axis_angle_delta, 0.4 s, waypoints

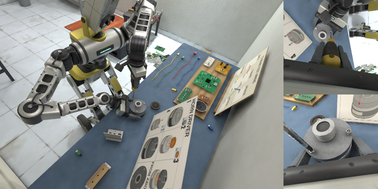R 440 -51 804, 57 66 -50, 76 -65 0, 92. L 403 -54 994, 0 0 -100, -92 39 0, 32. Base. Camera 749 -440 1538, -39 51 -77, 71 69 10

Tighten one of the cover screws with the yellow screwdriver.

right position: 0.0 0.0 0.0; gripper: 8.8
left position: 0.1 0.0 -0.4; rotation: -0.01 0.01 -1.00 31.7; gripper: 1.8
base: 0.0 0.0 0.0
